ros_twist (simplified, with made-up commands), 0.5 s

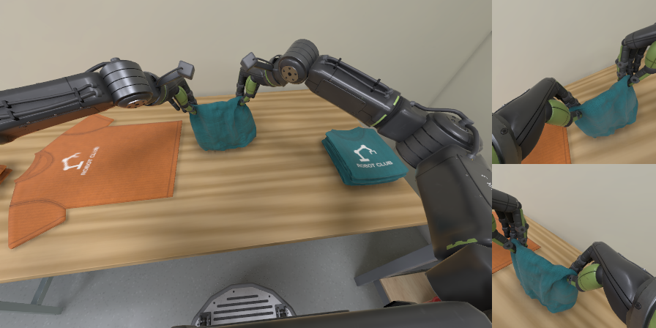R 622 -35 182, 14 37 -92, 92 29 25, 3, tips 13 35 125, 18 52 126, 4 53 125, -13 47 122, -27 49 110. L 592 102 182, 25 -31 -91, -97 -5 -25, 3, tips 15 -34 125, 21 -52 126, 4 -52 126, -13 -47 121, -28 -49 109. Base. Head -5 50. Camera 100 -6 502, 64 -6 -77, -9 -100 0

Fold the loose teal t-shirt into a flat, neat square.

right_twist: {linear: {x: -0.007, y: -0.003, z: 0.114}, angular: {x: 0.05, y: 0.11, z: -0.25}}
right_gripper: {position: 0.000}
right_thumb: {thumb_x: 0.000, thumb_y: 0.000, thumb_z: 0.000}
right_index: {index_x: 0.000, index_y: 0.000, index_z: 0.000}
right_middle: {middle_x: 0.000, middle_y: 0.000, middle_z: 0.000}
right_ring: {ring_x: 0.000, ring_y: 0.000, ring_z: 0.000}
right_little: {little_x: 0.000, little_y: 0.000, little_z: 0.000}
left_twist: {linear: {x: 0.006, y: 0.003, z: 0.109}, angular: {x: -0.07, y: 0.12, z: 0.05}}
left_gripper: {position: 0.000}
left_thumb: {thumb_x: 0.000, thumb_y: 0.000, thumb_z: 0.000}
left_index: {index_x: 0.000, index_y: 0.000, index_z: 0.000}
left_middle: {middle_x: 0.000, middle_y: 0.000, middle_z: 0.000}
left_ring: {ring_x: 0.000, ring_y: 0.000, ring_z: 0.000}
left_little: {little_x: 0.000, little_y: 0.000, little_z: 0.000}
cmd_vel: {linear: {x: 0.000, y: 0.000}, angular: {z: 0.000}}
head: {pan: 0.00, tilt: 0.00}
